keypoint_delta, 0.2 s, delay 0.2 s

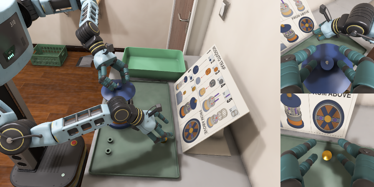R 115 593 433, 76 64 12, 15 0 -99, 42, tips 18 -29 131, 19 29 131, -19 29 131, -19 -30 131. L -63 456 545, 55 62 -55, -71 0 -71, 44, tips 19 30 131, 19 -30 131, -19 -31 131, -19 31 131. Base. Camera 673, 3 68 73, 100 -4 0

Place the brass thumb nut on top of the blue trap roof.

R512534503500500503502500494t500500500i500500500m500500500r500500500 L450500566499475480510475482t500503500i500497500m500497500r500503500 B500500500
